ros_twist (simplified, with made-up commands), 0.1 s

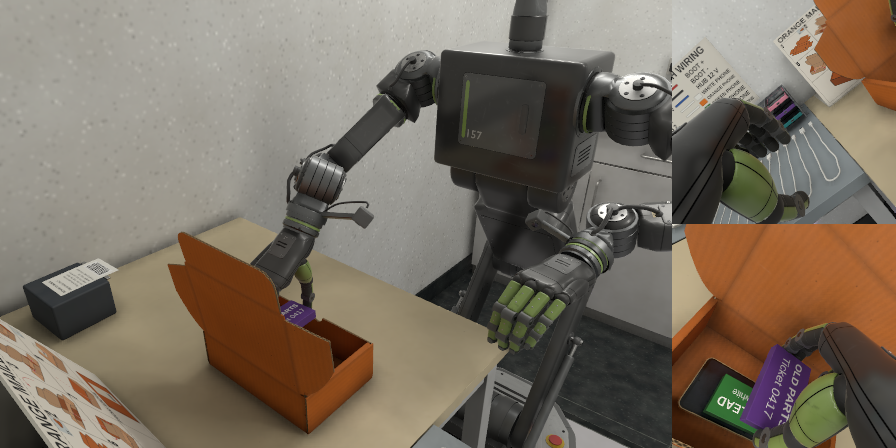R 597 -77 906, 1 1 -100, 100 3 1, 80, tips 15 2 124, 24 96 126, 6 96 125, -10 43 56, -22 41 51. L 459 224 941, 52 -10 -85, -83 16 -53, 52, tips 15 -14 124, 21 -80 125, 4 -81 125, -12 -81 122, -27 -83 109. Base. Camera 1034 439 1402, -66 -61 -44, -67 74 -2

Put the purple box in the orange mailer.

right_twist: {linear: {x: -0.002, y: 0.004, z: -0.115}, angular: {x: 0.00, y: 0.00, z: 0.00}}
right_gripper: {position: 0.065}
right_thumb: {thumb_x: 0.000, thumb_y: 0.000, thumb_z: 0.000}
right_index: {index_x: 0.000, index_y: 0.000, index_z: 0.000}
right_middle: {middle_x: 0.000, middle_y: 0.000, middle_z: 0.000}
right_ring: {ring_x: 0.000, ring_y: 0.000, ring_z: 0.000}
right_little: {little_x: 0.000, little_y: 0.000, little_z: 0.000}
left_twist: {linear: {x: 0.000, y: 0.000, z: 0.000}, angular: {x: 0.00, y: 0.00, z: 0.00}}
left_gripper: {position: 0.052}
left_thumb: {thumb_x: 0.000, thumb_y: 0.000, thumb_z: 0.000}
left_index: {index_x: 0.000, index_y: 0.000, index_z: 0.000}
left_middle: {middle_x: 0.000, middle_y: 0.000, middle_z: 0.000}
left_ring: {ring_x: 0.000, ring_y: 0.000, ring_z: 0.000}
left_little: {little_x: 0.000, little_y: 0.000, little_z: 0.000}
cmd_vel: {linear: {x: 0.000, y: 0.000}, angular: {z: 0.00}}
